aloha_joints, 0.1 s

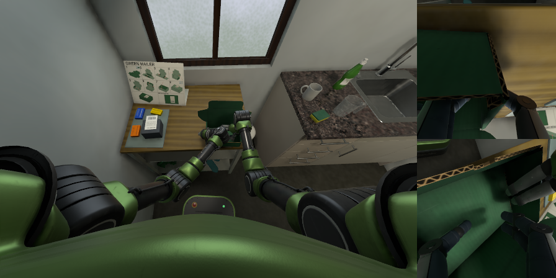R joints -8 15 80 -3 -96 -67, 576 -79 39, 17 58 -80, 21 77 60, 51, tips 0 -35 146, 12 33 146, -12 33 147. L joints -35 15 72 -53 -96 -47, 570 44 25, 47 11 -88, -1 99 13, 4, tips 0 6 141, 12 -16 143, -12 -14 144. Torso joints 678. Base. Camera 95 3 864, 47 2 -88, 4 -100 0
[-0.616, 0.259, 1.260, -0.929, -1.670, -0.816, 0.03, 0.000, 0.006, 0.141, 0.012, -0.016, 0.143, -0.012, -0.014, 0.144, -0.138, 0.263, 1.396, -0.047, -1.672, -1.167, 0.41, 0.000, -0.035, 0.146, 0.012, 0.033, 0.146, -0.012, 0.033, 0.147, 0.678, 0.000, 0.000, 0.000]

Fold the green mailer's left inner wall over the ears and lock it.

[-0.576, 0.220, 1.348, -0.827, -1.626, -0.830, 0.00, 0.000, -0.016, 0.128, 0.012, -0.008, 0.140, -0.012, 0.004, 0.136, -0.135, 0.260, 1.372, -0.028, -1.644, -1.169, 0.52, 0.000, -0.049, 0.147, 0.012, 0.033, 0.147, -0.012, 0.033, 0.147, 0.677, 0.000, 0.000, 0.000]
